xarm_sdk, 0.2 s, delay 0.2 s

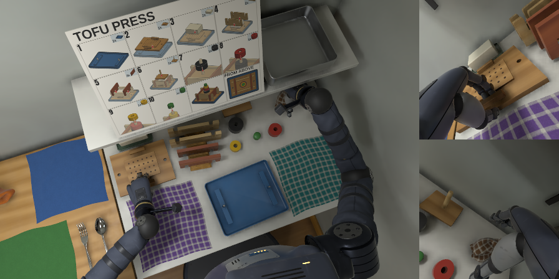R 551 -310 175, 0 0 -100, 100 0 0, 96, tips 15 -12 123, 21 106 124, 4 106 125, -13 107 122, -28 104 102. L 453 227 21, 29 0 -96, -96 0 -29, 17, tips 15 -31 124, 25 -63 125, 6 -63 125, -10 -41 57, -22 -41 52. Base. Camera 204 84 1180, 28 -11 -96, -33 -94 1
right.set_servo_cartesian([550.6, -310.3, 175.2, -180.0, 0.0, 90.0])
right.set_gripper_position(850)
right.move_thumb(14.9, -12.0, 123.1)
right.move_index(21.1, 105.6, 124.2)
right.move_middle(3.9, 106.3, 125.3)
right.move_ring(-12.6, 106.7, 121.6)
right.move_little(-28.2, 104.3, 102.2)
left.set_servo_cartesian([453.4, 227.3, 21.5, -163.3, 0.0, -89.9])
left.set_gripper_position(152)
left.move_thumb(15.2, -30.6, 124.0)
left.move_index(24.5, -62.5, 125.1)
left.move_middle(6.2, -63.0, 124.8)
left.move_ring(-9.6, -41.0, 57.3)
left.move_little(-21.6, -41.0, 52.1)
base.move(0.0, 0.0, 0.0)

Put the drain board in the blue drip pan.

right.set_servo_cartesian([550.6, -310.4, 175.3, -180.0, 0.0, 90.0])
left.set_servo_cartesian([452.5, 226.7, 32.0, -163.1, 0.0, -90.0])
left.set_gripper_position(20)
left.move_thumb(18.2, -59.8, 112.0)
left.move_index(21.6, -47.2, 119.2)
left.move_middle(5.3, -48.7, 118.0)
left.move_ring(-10.6, -42.5, 56.0)
left.move_little(-21.7, -41.5, 50.7)
